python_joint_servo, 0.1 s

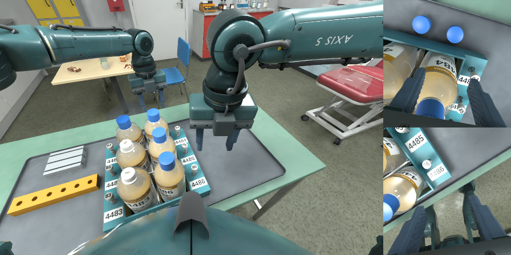R joints 113 27 -93 120 -69 86 -88, 322 -52 264, 0 0 -100, 1 -100 0, 56. L joints 106 22 -113 70 113 -82 65, 554 139 198, -6 -2 -100, 38 -92 0, 56. Torso joints 419. Base. Head 0 45. Camera 111 0 529, 71 0 -71, 0 -100 0
right.servo_j([1.974, 0.474, -1.626, 2.100, -1.197, 1.503, -1.544])
right.gripper.move(0.056)
left.servo_j([1.852, 0.392, -1.964, 1.215, 1.970, -1.433, 1.128])
left.gripper.move(0.056)
torso.move(0.419)
base.move(0.000, 0.000, 0.000)
head.move(-0.001, 0.785)

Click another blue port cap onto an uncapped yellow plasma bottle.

right.servo_j([1.975, 0.474, -1.625, 2.099, -1.196, 1.504, -1.545])
left.servo_j([1.744, 0.329, -2.005, 1.035, 2.008, -1.372, 1.256])
